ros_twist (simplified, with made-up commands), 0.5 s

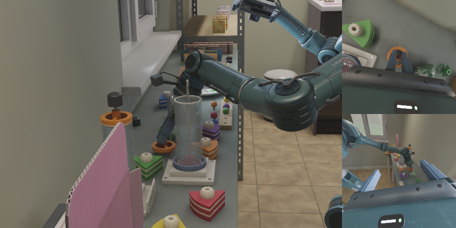R 469 -146 304, -7 99 -7, 95 9 30, 110. L 589 307 46, 44 21 -87, 44 -90 0, 15. Camera 115 1322 483, 38 -87 -32, -92 -39 -4

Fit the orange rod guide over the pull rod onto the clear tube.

right_twist: {linear: {x: 0.000, y: 0.000, z: 0.000}, angular: {x: 0.00, y: 0.00, z: 0.00}}
right_gripper: {position: 0.110}
left_twist: {linear: {x: -0.101, y: -0.006, z: 0.185}, angular: {x: 0.00, y: -0.01, z: -0.13}}
left_gripper: {position: 0.009}
